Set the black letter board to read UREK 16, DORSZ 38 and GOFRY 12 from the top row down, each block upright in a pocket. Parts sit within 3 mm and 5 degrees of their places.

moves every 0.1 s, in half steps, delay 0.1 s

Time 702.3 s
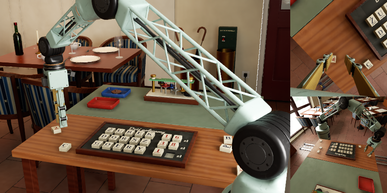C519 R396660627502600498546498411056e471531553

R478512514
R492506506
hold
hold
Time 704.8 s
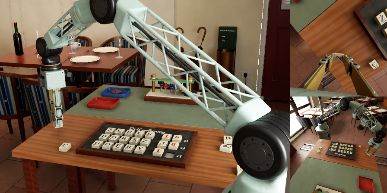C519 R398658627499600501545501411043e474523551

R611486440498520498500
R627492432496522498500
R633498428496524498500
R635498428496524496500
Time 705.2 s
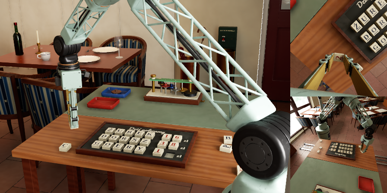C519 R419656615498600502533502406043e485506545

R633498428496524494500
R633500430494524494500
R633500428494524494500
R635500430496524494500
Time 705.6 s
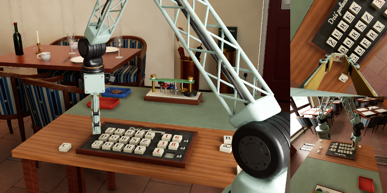C519 R446656600498600502516502401043e500488537

R633498428496524496500
R633500428496524496500
R633500430494524496500
R633500430494524494500
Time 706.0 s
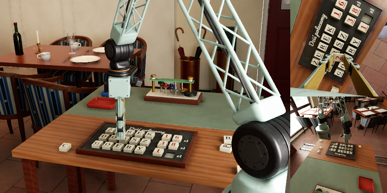C519 R477656583497600502497502400043e518473529

R633500430496524494500
R631500430496524494500
R623500434496522494500
R609500442496520494500
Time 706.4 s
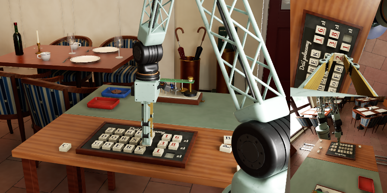C519 R501656570498600501482501402043e529467524

R585506453496516494500
R563512467496510496500
R538520481496506496500
R520522492498504496500
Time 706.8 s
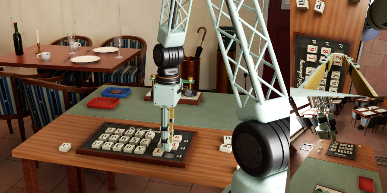C519 R518658561498600500472500404043e538463522

R508522498
R502516500
hold
hold
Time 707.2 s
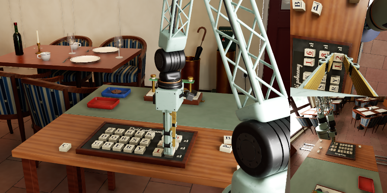C519 R519661561500600500471500404043e536466525

R500500500
hold
hold
R500502500
R500504502
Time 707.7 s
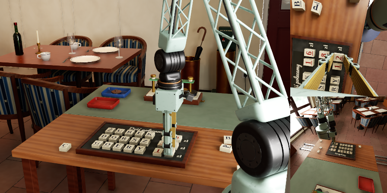C519 R519661561500600500471500404043e536466526

R500508502
R500508500
R500510500
R500510500
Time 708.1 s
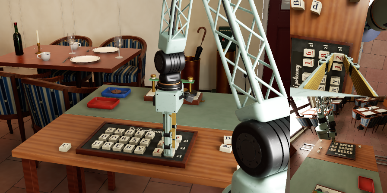C519 R519663561500600500471500404043e535467527

R500508500
R500504500
hold
hold
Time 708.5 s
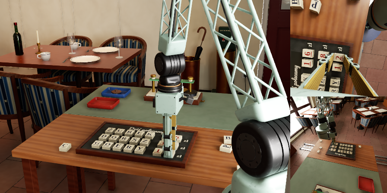C519 R519664561500600500471500404043e535467528

hold
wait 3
R500500500500500500513
hold
hold
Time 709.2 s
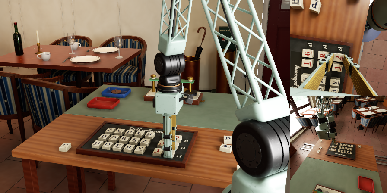C519 R519664561500600500471500404049e535468528

hold
R500496500
R500480500
R500460500
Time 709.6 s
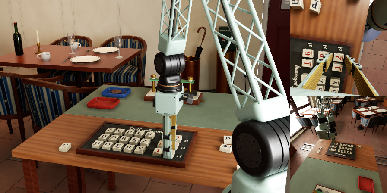C519 R519664561500600500471500404056e535467528

R500432500
R500412500
R500398500
R500402500
